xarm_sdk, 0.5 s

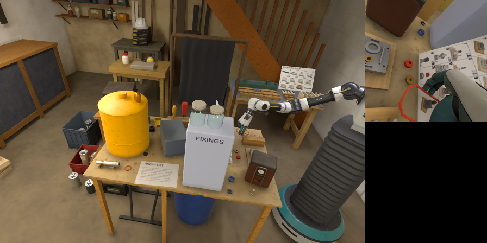R 519 -545 134, -4 -12 -99, 94 32 -8, 60, tips 15 9 124, 23 84 125, 6 84 125, -10 43 56, -22 42 51. Base. Camera 1617 150 1038, -49 -65 -57, -82 57 5
arm.set_servo_cartesian([519.2, -545.4, 134.5, -175.5, 5.6, 109.2])
arm.set_gripper_position(528)
arm.move_thumb(15.1, 9.1, 124.4)
arm.move_index(23.5, 83.6, 125.2)
arm.move_middle(6.4, 83.8, 125.4)
arm.move_ring(-10.0, 42.9, 55.7)
arm.move_little(-22.0, 41.9, 50.6)
base.move(0.0, 0.0, 0.0)

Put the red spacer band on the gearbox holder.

arm.set_servo_cartesian([533.5, -483.6, 103.6, -171.3, 5.5, 88.3])
arm.set_gripper_position(396)
arm.move_thumb(15.7, 23.8, 123.3)
arm.move_index(23.1, 76.2, 125.1)
arm.move_middle(6.2, 76.3, 124.3)
arm.move_ring(-10.2, 43.2, 55.6)
arm.move_little(-21.4, 41.5, 50.9)
base.move(0.1, 0.0, 0.0)
